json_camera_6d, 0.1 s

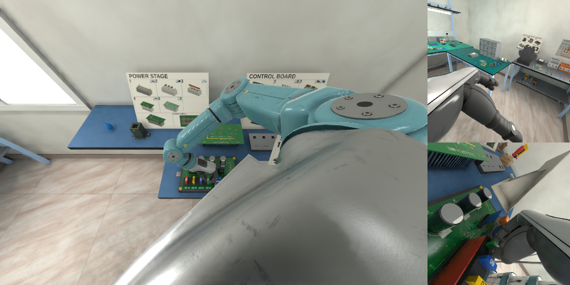R -23 161 629, 7 76 65, 100 -7 -2, 4, tips 15 36 124, 21 55 125, 4 54 125. L -478 147 219, -60 -3 80, 62 -65 44, 96, tips 15 12 123, 21 -106 124, 4 -106 125. Base. Head -44 56. Camera 1448, 0 -56 -83
{"right": {"position": [-0.023, 0.161, 0.629], "rotation": [-0.026, -0.645, 0.764, 0.997, -0.068, -0.023], "gripper": 0.004, "thumb": [0.015, 0.036, 0.124], "index": [0.021, 0.055, 0.125], "middle": [0.004, 0.054, 0.125]}, "left": {"position": [-0.478, 0.147, 0.219], "rotation": [-0.507, -0.755, -0.415, 0.616, -0.655, 0.439], "gripper": 0.096, "thumb": [0.015, 0.012, 0.123], "index": [0.021, -0.106, 0.124], "middle": [0.004, -0.106, 0.125]}, "base": [0.000, 0.000, 0.000], "head": [-0.762, 0.979]}

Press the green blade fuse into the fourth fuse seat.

{"right": {"position": [-0.023, 0.161, 0.629], "rotation": [-0.026, -0.645, 0.764, 0.998, -0.066, -0.022], "gripper": 0.007, "thumb": [0.015, 0.034, 0.124], "index": [0.021, 0.057, 0.125], "middle": [0.004, 0.057, 0.125]}, "left": {"position": [-0.478, 0.147, 0.219], "rotation": [-0.507, -0.755, -0.415, 0.616, -0.655, 0.439], "gripper": 0.096, "thumb": [0.015, 0.012, 0.123], "index": [0.021, -0.106, 0.124], "middle": [0.004, -0.106, 0.125]}, "base": [0.000, 0.000, 0.000], "head": [-0.762, 0.979]}
